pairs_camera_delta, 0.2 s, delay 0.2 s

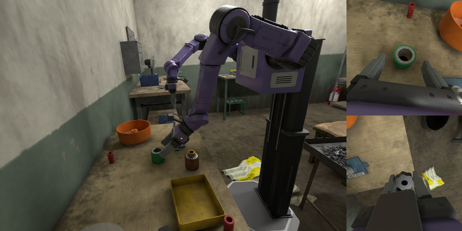R 2 -92 1067, 7 94 34, 0 -34 94, 42. L -42 144 724, -70 66 27, 3 -35 94, 88. Camera 1246, -7 -94 -34

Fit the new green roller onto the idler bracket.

R: position x=+0 y=+0 z=+0 rotation rx=+0.0 ry=+0.0 rz=-0.1 grip=-10 | L: position x=-38 y=+39 z=+15
